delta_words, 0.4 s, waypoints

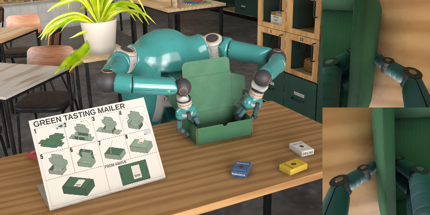R 75 806 1893, 9 96 26, 95 -16 27, 3, tips 0 -6 144, 12 15 146, -12 14 145. L 322 803 1966, -28 93 22, 92 19 35, 4, tips 0 4 143, 12 -17 144, -12 -17 144. Base. Camera 1608, -2 34 94, 100 5 0

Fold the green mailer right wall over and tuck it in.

R left 1 down 7 away 1 tipaway 0 close 3t500518491i500484494m500482492 L left 3 down 1 away 1 tipnear 3 cw 1 tipright 6 close 4t500476485i500517494m500508498 B500500500
